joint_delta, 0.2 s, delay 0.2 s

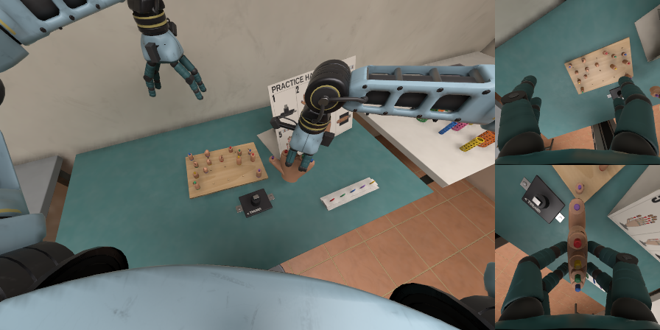R joints 113 38 -108 114 -75 80 -90, 409 -104 183, 1 -1 -100, 96 -29 1, 21, tips 19 -18 130, 19 19 130, -19 18 130, -19 -18 130. L joints 120 41 -108 79 -69 97 -55, 530 244 301, 0 0 -100, 0 -100 0, 112, tips 19 66 131, 19 -66 131, -19 -66 131, -19 66 131. Torso joints 660. Base. Camera 125 8 567, 55 6 -83, 10 -99 0

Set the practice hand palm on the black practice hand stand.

R478397558518508500305485t500520491i500469483m500469483r500531483 L500501500501500499500500 B500500500
